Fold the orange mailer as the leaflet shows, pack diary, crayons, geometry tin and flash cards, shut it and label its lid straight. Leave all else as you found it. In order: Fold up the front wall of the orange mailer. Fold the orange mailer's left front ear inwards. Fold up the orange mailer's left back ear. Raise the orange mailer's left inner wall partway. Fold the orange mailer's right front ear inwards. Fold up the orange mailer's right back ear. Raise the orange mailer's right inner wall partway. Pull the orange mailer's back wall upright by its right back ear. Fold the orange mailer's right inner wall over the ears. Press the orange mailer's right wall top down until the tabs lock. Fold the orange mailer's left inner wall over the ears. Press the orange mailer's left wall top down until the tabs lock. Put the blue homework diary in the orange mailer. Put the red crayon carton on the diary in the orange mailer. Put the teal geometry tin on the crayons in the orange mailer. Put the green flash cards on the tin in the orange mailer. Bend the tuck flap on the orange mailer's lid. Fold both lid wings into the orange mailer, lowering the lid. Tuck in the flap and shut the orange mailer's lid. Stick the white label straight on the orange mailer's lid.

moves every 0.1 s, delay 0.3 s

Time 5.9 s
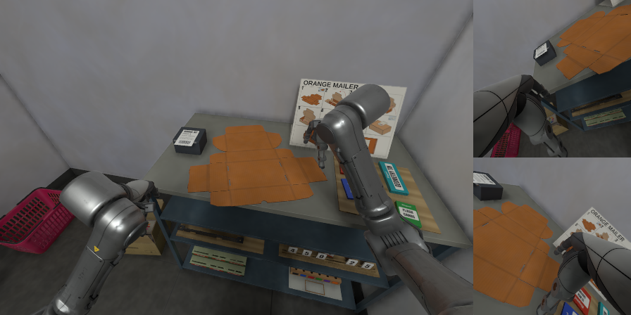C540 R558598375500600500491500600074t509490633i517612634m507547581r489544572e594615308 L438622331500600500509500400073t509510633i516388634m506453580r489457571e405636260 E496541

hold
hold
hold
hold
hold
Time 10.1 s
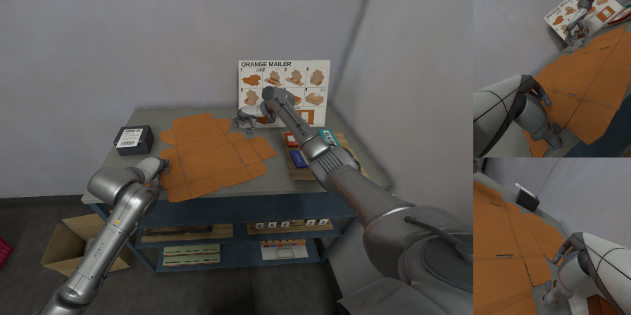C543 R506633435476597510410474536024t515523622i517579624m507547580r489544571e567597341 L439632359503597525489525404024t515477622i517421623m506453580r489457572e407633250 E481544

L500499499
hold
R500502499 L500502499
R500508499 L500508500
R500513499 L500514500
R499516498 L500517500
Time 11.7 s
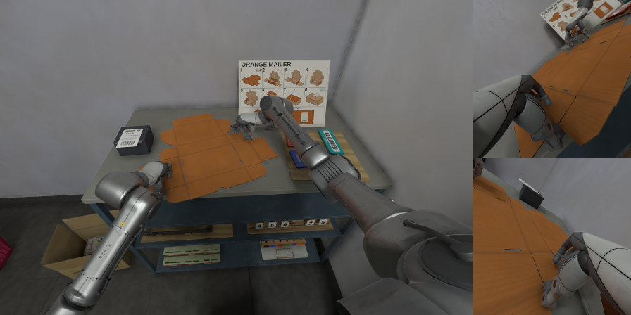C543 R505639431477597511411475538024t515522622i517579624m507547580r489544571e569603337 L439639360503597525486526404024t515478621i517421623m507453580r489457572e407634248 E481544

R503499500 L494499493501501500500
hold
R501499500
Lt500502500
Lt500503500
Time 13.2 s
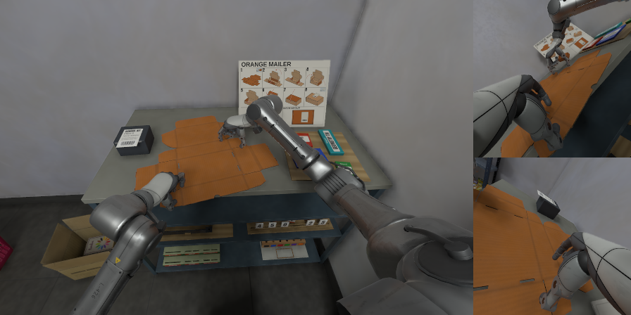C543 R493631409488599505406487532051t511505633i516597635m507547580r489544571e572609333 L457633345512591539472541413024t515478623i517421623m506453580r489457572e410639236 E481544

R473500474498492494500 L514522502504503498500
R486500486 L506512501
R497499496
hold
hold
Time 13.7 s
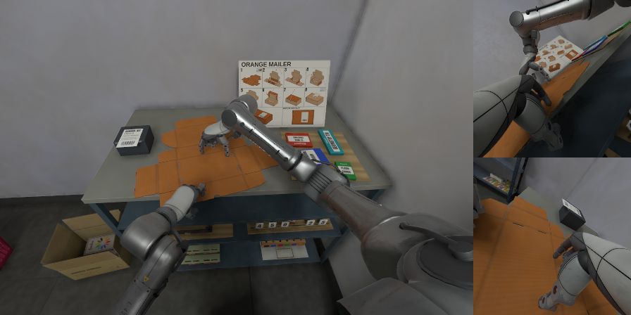C543 R478632394500600501402500517057t511501634i516601635m507547580r489544571e563608335 L471643345519587547467550420024t515478623i517421623m506453580r489457572e421644227 E481544

hold
hold
R501499499 Li500501500
hold
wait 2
R500509499e495505497 L498499506
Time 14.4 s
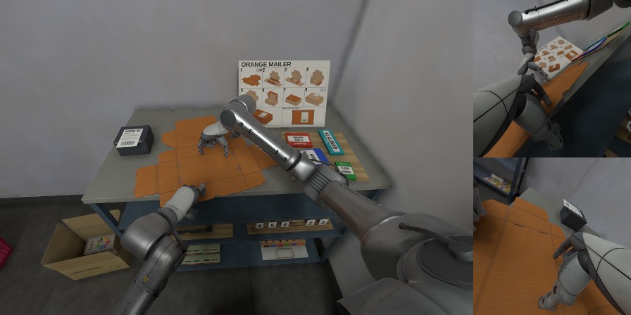C543 R478632394500600500402500518057t511501634i516601635m507547580r489544571e563607335 L471643344519586547467550420024t515478623i517421623m506453580r489457572e420644227 E481544

R500518499 L496499514
R500524498 L495498518
R500522498500500500500 L495496516
R501517498i500501500 L497487510
R501518498 L498479507
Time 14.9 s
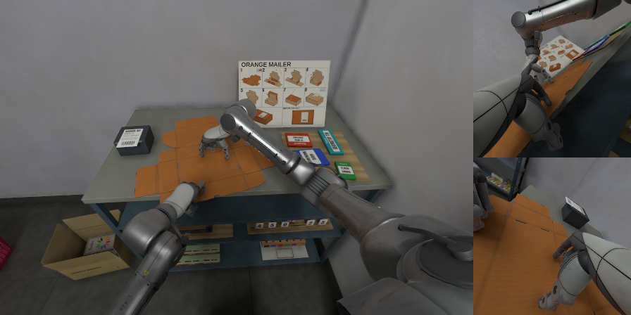C543 R478637394500600500402500518057t511501634i516601635m507547580r489544571e562609333 L470643348519586546467550420024t515478623i517422623m506453580r489457572e420644230 E481544

L498474507
Rt500501501i501502501 L497473509
L495474513t501496498
L494477517
Ri501503500 L493480521t501494498
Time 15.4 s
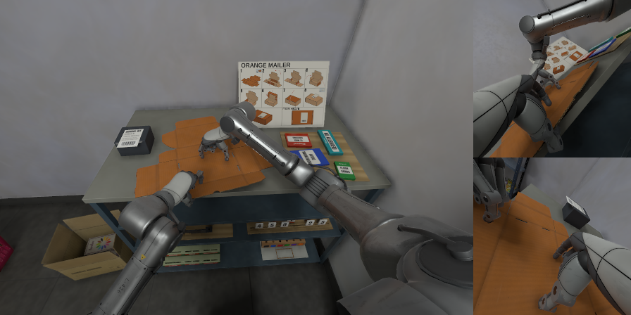C543 R477637395499600502401499517057t510500633i515600635m507547580r489544571e562610334 L468635354519586547467550420027t514481623i517422623m506453580r489457572e417642239 E481544

Rt500505501i501499500m500500499 L492483524
Rt500513501i501491501m500500497r500500497 L492488526t501494499
Rt501521500i502483500m500500496 L491494527t501493499
Rt501524500i502480501r500500497 L491499527
Rt501523500m500500497r500500497 L491504527t501493499
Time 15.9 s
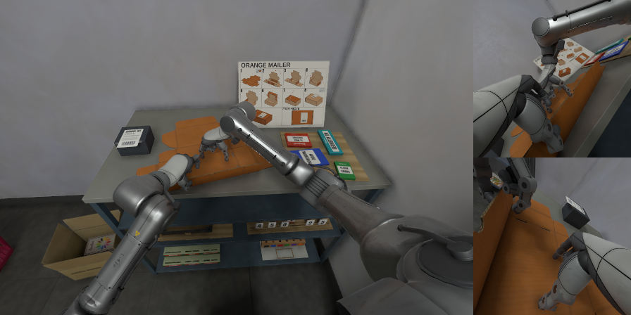C543 R477637396499600502402499517057t510500634i516599636m507547580r489544571e562610334 L465625363519586546468550420027t515480622i517422623m506453580r489457572e414637250 E481544

Rt501521500i502483501m500500497r500500497 L492510525t501494499
Rt501518500i502485500m500500497r500500497 L493514523
Rt500517500i501486500m500500497r500501497 L494515519
Rt500516501i501487501m500500497r500501497 L495515515
Rt500511501i502491501m500500497r500501497 L497514510
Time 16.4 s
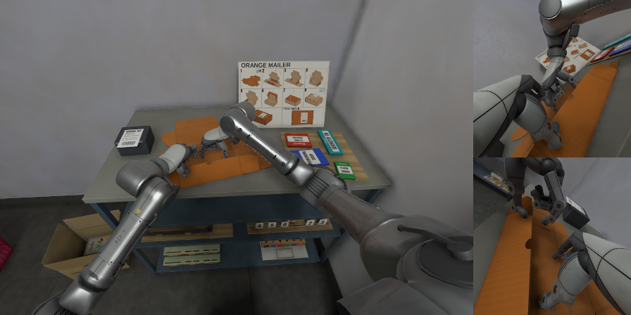C543 R477637396499600502402499517056t510501634i516599636m507547574r489544566e562610334 L461627376519587546467550420022t515475621i517422623m506453580r489457572e412632259 E481544

Rt500507501i503495501m500500497r500501497
Rt500504500i503498500m500501498 L500509506500500500500t500498503
Rt500503500i502500500m500501500r500501500 Lt500499503
Rt500502500i502501500m500500502r500500503 Lt500500504
Rt500501500i502502500m500500504r500499504 L501506504t500502504i500498500
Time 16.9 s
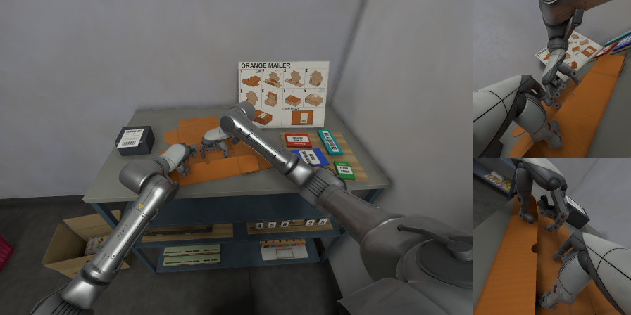C543 R478637396500600502402499517052t511503634i514596636m507547570r489545561e561610335 L459630380519587546467550420021t516474619i517422623m507453580r489457572e412631262 E481544

Rm500499504r500499504 L504497495t498507506i499494501
Rt500500501m500500504r500499504 L507487484t497513510i499491505
Ri502503501m500500504 L510484473t496520509i500492506
Rt500500501r500499503 L510487466t497515505i500494506
Rm500500502 L511494463t499508500
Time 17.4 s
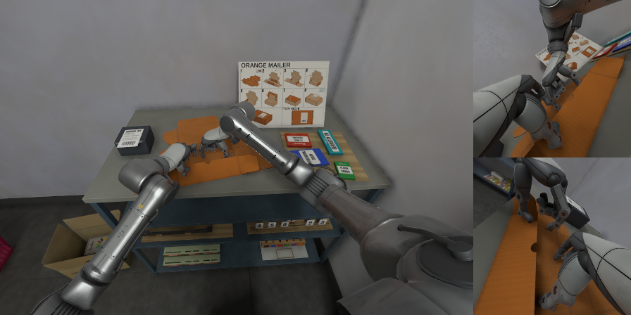C543 R477637396500600502402499517053t511502633i514596635m507547574r489545565e562610334 L460627378518587546468550420025t515477623i516418624m507453580r489457572e412631261 E481544

Rt500499500i502504500m500500502 L510500463499500500500t500500499i500499501
Rr500500501 L501501465495496501500t501496499
L489499470491492501500t501495499
L481496475488490502500
L476494478486488503500
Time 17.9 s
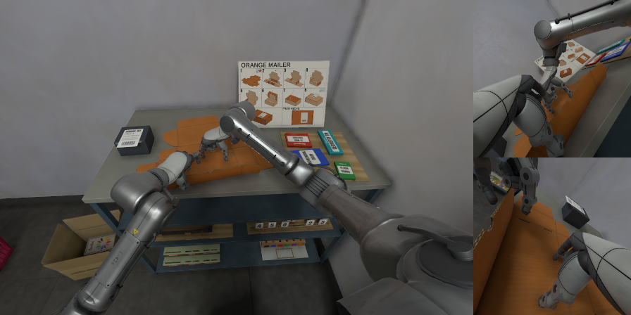C543 R477637396500600502402499518053t511503634i514596636m507547578r489543569e562610334 L465623360518587546468550419045t512492630i516410631m506453580r489457572e413636252 E481544

L474493480486488503500
Rr500500501 L475494480486488503500
L474494480485488503500
L474493480485487503500
Rm500500501 L474494480485487503500
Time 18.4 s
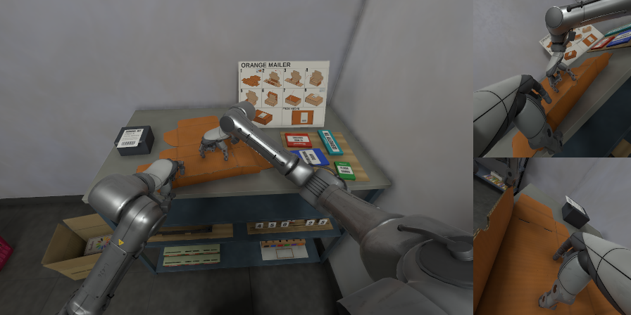C543 R477637396500600502402499518053t511503634i514596635m507547578r489544570e562610334 L454621347508595530484531406040t513488629i516410631m507453580r489457572e413636250 E481544

L476494482486488503500
L485496488491492502500
L494498496
hold
hold
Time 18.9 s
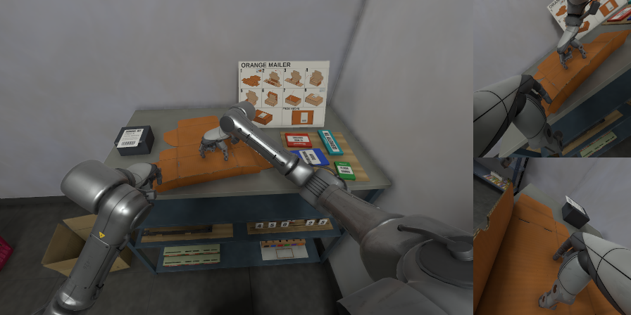C543 R478637396500600502402499518053t511503634i514596635m507547579r489544570e562610334 L442618336500600507504507400040t513488629i516410631m507453580r489457572e411633256 E481544

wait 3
L501501501
hold
hold
L500501501
hold
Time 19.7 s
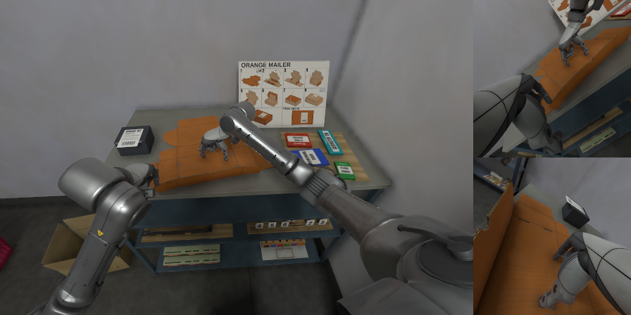C543 R478637396500600502402499518053t511503634i514596635m507547579r489544570e562610334 L441618336500600506505506400040t513488629i516410631m507453580r489457572e411632257 E481544

L498508502501501500500
L495521505503502500500
L493532507505502500500
L492535507506502500500
L492528514505502500500
L493515526
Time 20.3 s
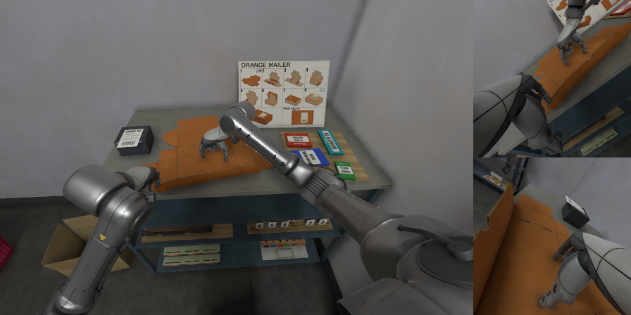C543 R477637396500600502402499518053t511503634i514596635m507547579r489544570e562610334 L440623337500600508503508400040t513488629i516410631m506453580r489457572e410634253 E481544

L495505536
L500500540
L507500537
L515499534
L524500527i500498500
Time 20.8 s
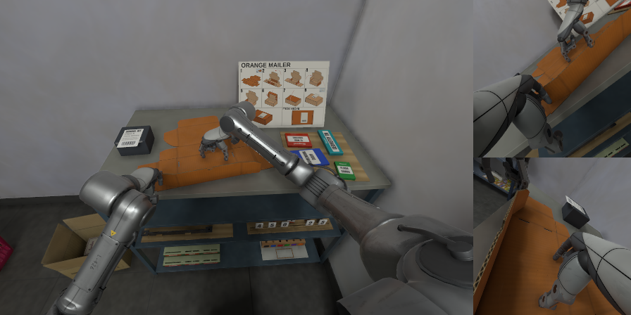C543 R478637396500600502402499518053t511503634i514596635m507547579r489544570e562610334 L437633349500599513501513401040t513488629i516411630m506453580r489457572e409635249 E481544

L531500520
L534500512e513495516
L536500507e505492515
L528501503e503494511
L514501501
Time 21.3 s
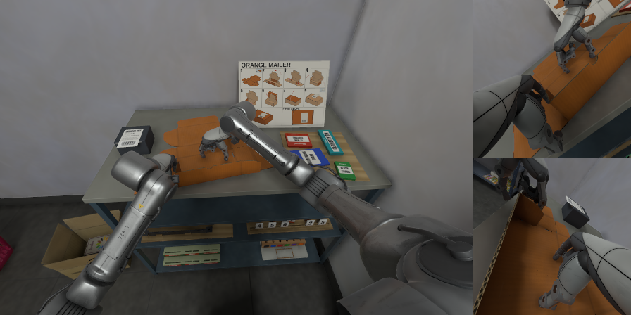C543 R478637395500600502402499518053t511503634i514596635m507547579r489544570e562610334 L447632363500599513501513401040t513488629i516410630m506453580r489457572e415631262 E481544

Li500501500
hold
L500500500
L501500501t501496496i500504496
L502500501499499500500t502493494i500507493e497496505
L503500501498498500500t502490494i501510494e495493508
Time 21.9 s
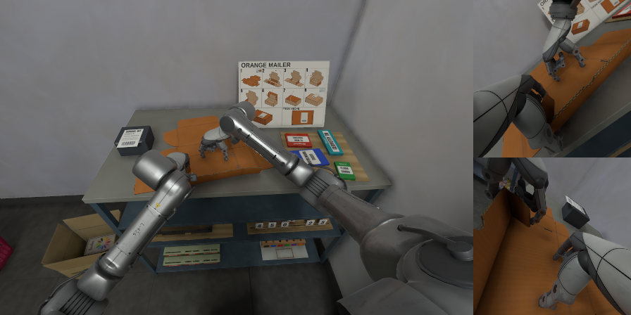C543 R478637395500600502402499518053t511503634i514596635m507547579r489544570e562610334 L456632364500599514501514401040t513488629i516410631m506453580r489457572e417629267 E481544

L503500501497497500500t501494499i501510497e494492509
L503499502497497500500t499504503i501511499
L504499501497498500500i501510500
L504499501497498500500t499501502i500501499r500500499e502495508
L504500501497498500500t500494500i500501498m500500497r500500498e498493508
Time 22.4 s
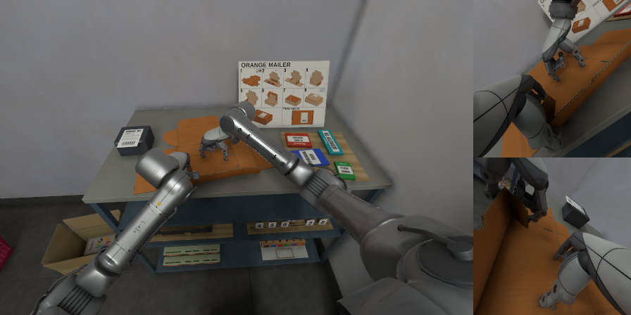C543 R478637395500600502402499518053t511503634i514596635m507547579r489544570e562610334 L457632364500599512504512401028t514481623i517420624m506453580r489457572e416627269 E481544

L503500501497497500500t501490499i501503497m500500496r500500497e496492509
L503500501497497499500t500492499r500500497e497492509
L503500501497498499500t500493497i501506499m500500497r500500497
L503500502497498500500t500495496m500500497r500500497
L504499502497498500500t499495496i500504500m500500497r500500497e503494508
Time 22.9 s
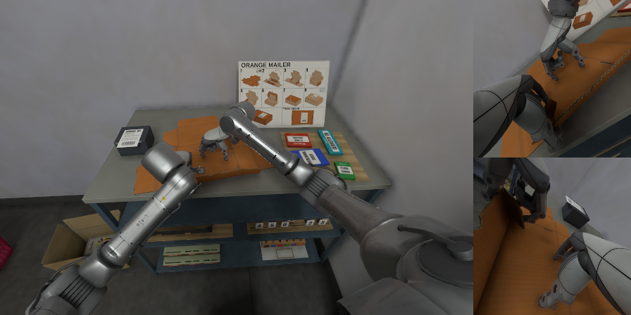C543 R478637395500600502402499518053t511503634i514596635m507547579r489544570e562610334 L459632364499600506508506401025t514481626i518426622m507453578r489457570e416624273 E481543

L504499502497498500500t501492496i501506499m500500497r500499497e499492509
L502499501498498500500t501491497i501507499m500500497r500499497e497493507
Lt501492498m500500497r500499497
Lt500493499i500504500m500500497r500499497
Lt500496500i500502501m500499497
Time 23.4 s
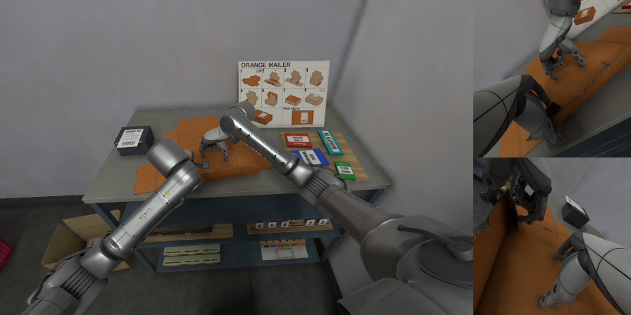C543 R477637395500600502402499518053t511503634i514596635m507547579r489544570e562610334 L461632365500600501512501401016t515476622i519433621m507453573r489456565e416621277 E481543

Lt500497500i500501501r500499498
R500500501500500500500 Lm500499500r500499500
Lt500498500i500501500m500500502r500500502
R499501500 Lm500500503
Lt500498500r500501502
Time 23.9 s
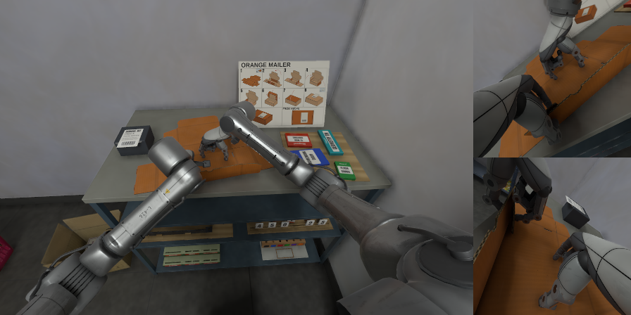C543 R478637395500600502402499518053t511503634i514596635m507547579r489544570e562610334 L461631365500600501513501401008t516470622i519439622m507452569r489455561e415620278 E481544

Lt500497499
Rt500501500 Li500502500r500500501
R500504498t500503500i500497500m500500499r500500499 Lt500496499i500503499
R501513496499500500500m500500497r500500498 L500500498t500496499i501504499m501500500r500499499
R501519494498500500500t500503500r500500497 Lt500496499m500500499r500499498
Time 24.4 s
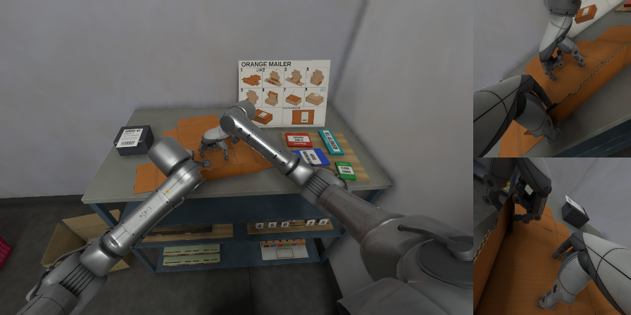C543 R478637395500600502402500518056t511502634i516600635m507547579r489544570e562610333 L462631364500600500513500401007t516469622i519439622m507452571r489455563e416620276 E481544

R501520494t500503500i501499500 Lt500496499i501503499m500500498
Rt500502500 L499501501t500496499i500503499
Lt500497499r500500499
Ri502499501m500500501r500500501 Lt500497500
Lt500497500i500502500
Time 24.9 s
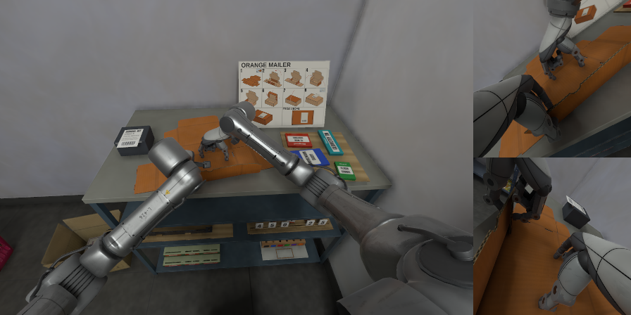C543 R478637395500600502401500517057t510501633i514600635m507547576r489544568e562610334 L462632364500600501513501401004t517466621i520441622m507452570r489454562e415621277 E481544

Rt500501501r500500502 L500500502t500499500i500501500
Rm500500501 L499500503t500500499i500500499
Ri502500501 L499500504i500499499
R502520496m500500501 L499500505t500501500i500499500r500500501
L494496504i500499500
Rm500500501r500500501 L484490502t500501500i500498500
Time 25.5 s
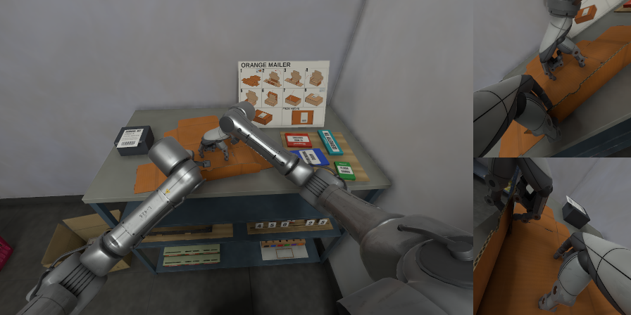C543 R477637395500600502401500517057t510500634i514600635m507547577r489544569e562610334 L461631365500600501513501401004t517467622i520442622m507452569r489454561e415620278 E481544

L474483500t499504500i499494500m500500501
Rt500502500i502499500 L469476497t499507500i498486501m500501505r500502504
Rt500503500m500500499r500500499 L469476500500503499500t499508500i498485501m500500506r500501506
L471483508502509499500t499506500i499491501m500500507r500501506
L475492516503514499500i500498501m500500506r500501505
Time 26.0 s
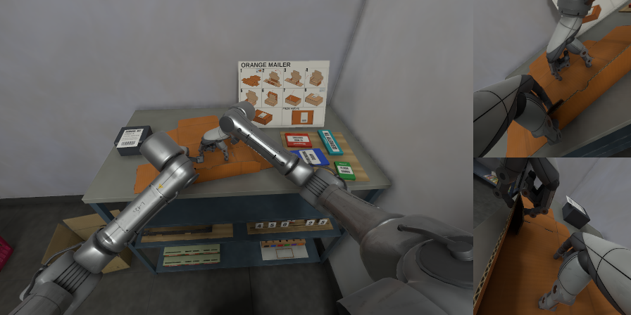C543 R477637395500600502401500517057t510501634i514600635m506547579r489544570e561610334 L456628366500600501514501401010t516471622i519438622m507452569r489454562e412619278 E481544

Rt500502501 L479500521504517498500t500499500m500500505r500501504
Ri502500501 L482505524505518498500t501496500i500502500
L483508524505518498500t501495500i500501500
L484508523505517498500t501496500
Rm500500501 L484507523505517498500t501497500
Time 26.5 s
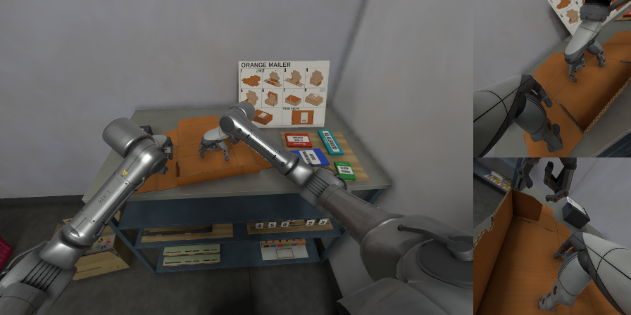C543 R477637395500600502401500517057t510500633i514600635m507547578r489544569e562610334 L442620370502600504496504400024t515479622i518425624m507453579r489456570e401613276 E481544

Rr500500501 L484507524506518498500
L484507525506518497500
L484508524505517497500
L483507524505517498500
L483508524505518498500
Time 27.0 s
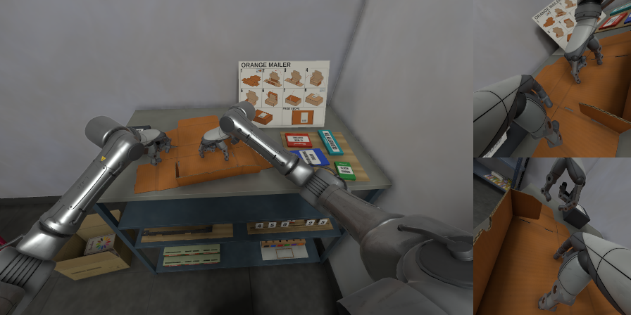C543 R477637395500600502401500517057t510500634i514600635m507547579r489544569e562610334 L433624382507599511465513407017t516473622i518426624m507453580r489456571e394607276 E481544

L484509524505518498500
L486514522505515498500
L490524517504511499500
L493525510503507499500
L498515504
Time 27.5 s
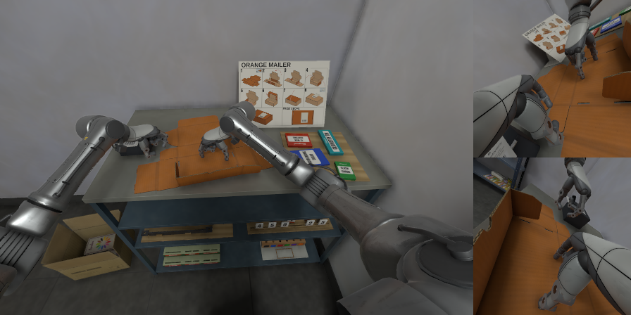C543 R478637395500600502401499517057t510500634i514600635m507547579r489544570e562610334 L425627395516597516438522425017t516473622i518426624m507453580r489456571e393597284 E481544

L499504501
L500501500500500501500
hold
hold
L501508502
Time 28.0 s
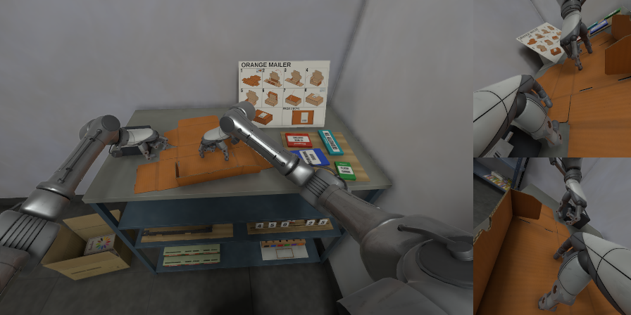C543 R478637395500600502401500517057t510500634i514600635m507547579r489544570e562610334 L422635399519596519431527433017t516473622i518426624m507453580r489456571e397595289 E481544

L502515504
L505513504
L507505503
L507502502
L507501502t500500501
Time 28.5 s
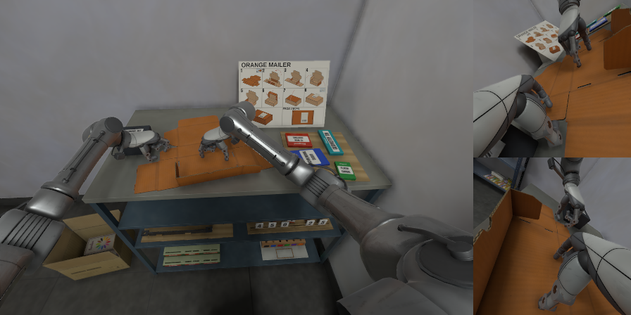C543 R478637395500600502401499517057t510500634i514600635m507547579r489544570e562610334 L422639400519596518430526433017t516473622i518426624m507453580r489456571e399595290 E481544

L506499501
L505496500
L505492501t501496500
L506489501t501495499
L508488502t501493499
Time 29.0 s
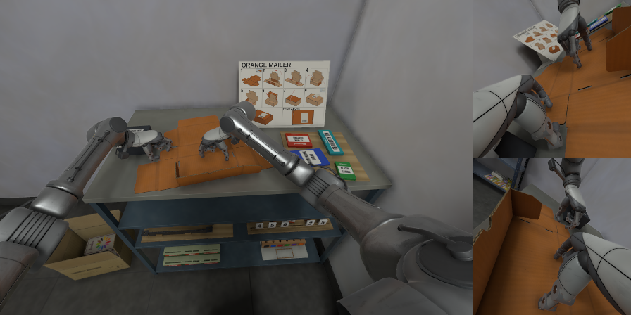C543 R478637395500600502401499517057t510500634i514599635m507547579r489544570e562610334 L425639401518597518430526433020t515476623i518426624m507453580r489456571e400595291 E481544

L511488502t502492498
L513489503t502490498
L516490503t502487498
L518492504t503485497
L521494504t503482497
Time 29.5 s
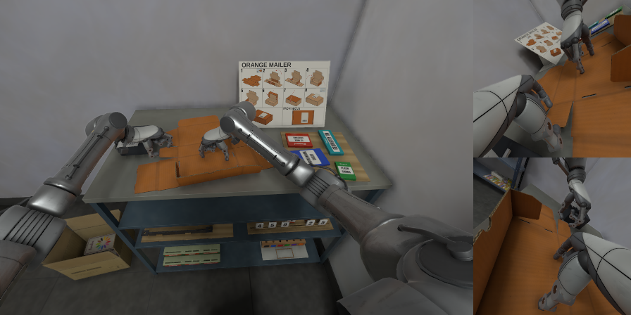C543 R478637395500600502402499517057t510499634i514599635m506547579r489544570e563610334 L427633402518597519430526433024t515480624i518426624m507453580r489456571e400594291 E481544

L528496506502500496500t504480496
L536497507504500493500t504478496
L541501508507500490500t505475496e512514499
R500520499497499498500 L542509508509500488500t504475498
Rt501507501i503504500 L536522509510499486500t502486500
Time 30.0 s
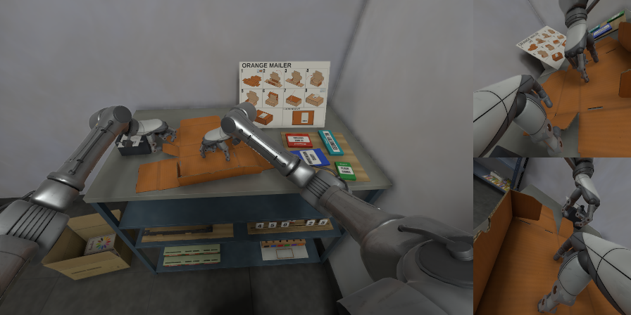C543 R478637396499600502402498518060t510496633i513596635m507547579r489544570e563611334 L432627404519596520430528434027t514483622i518426624m507453580r489456571e401592294 E481544

R501520499 L526517508511499486500t500498502
L518513504510499489500t500503502
L513515503508500492500t499507503
L511517503505500495500t498509503
L509516503t498510503
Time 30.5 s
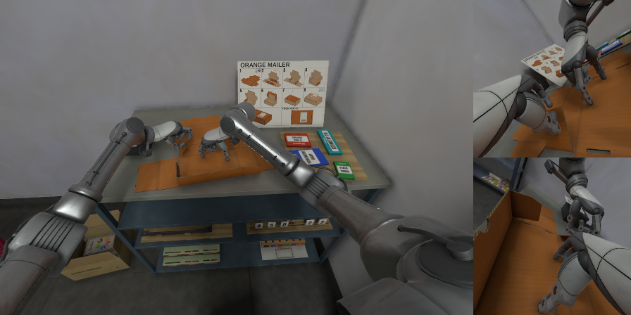C543 R477637395499600501402498518060t510496633i514597635m507547579r489544570e562611334 L449629408537586535438551441001t519457619i518426624m507453580r489456571e407600291 E481544

L505510502t498510502
L499502501499500500500t499509501
L490487499497500502500t499509501
L481473497496500504500t499508500
L472467494494500507500
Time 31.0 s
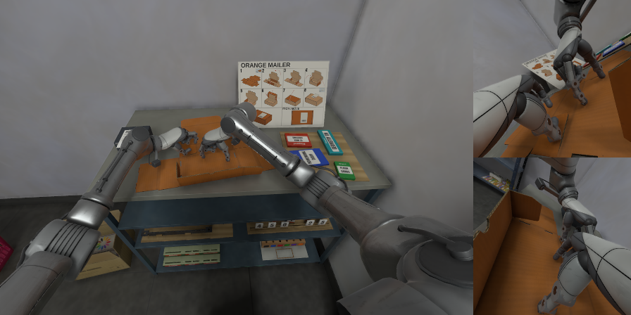C543 R478637395499600501402498518060t510496633i514597635m507547579r489544570e562611334 L454635409542582540441558444011t517467622i518426624m507453580r489456571e412605291 E481544

L466472492491500509500t500500499
L461478488491499510500t501497500
L459485481491498509500
L463495470493496506500
L469502460494494504500
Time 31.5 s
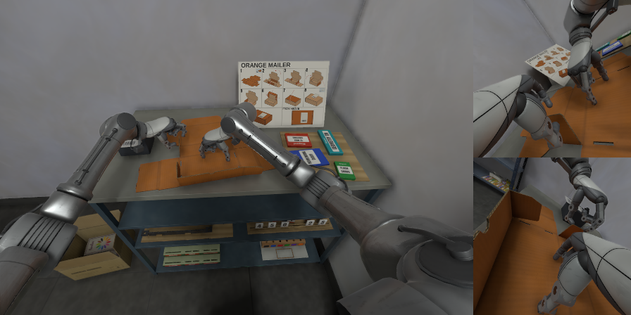C543 R478637395498600501402498518061t510495633i514597635m507547579r489544570e562611334 L441622406532589531435545438020t515475622i518426624m507453580r489456571e403599290 E481544

L472508454495493504500
L473509455495493504500
L471516460496494503500
L468523467497496502500
L467532478498498501500
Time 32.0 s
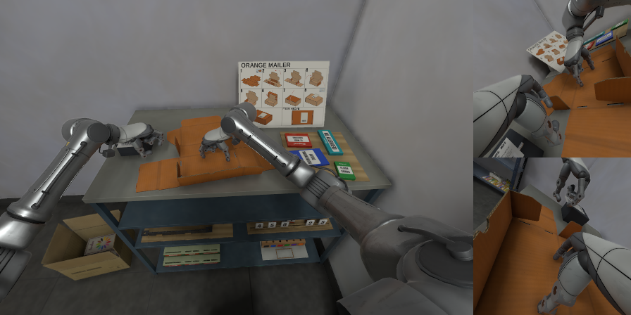C543 R478637395498600501402498518061t510495633i514597635m507547579r489544570e562611334 L424621386520595524438531428017t516473623i518426624m507453580r489456571e387600277 E481544

L469534488
L480525495
hold
hold
hold
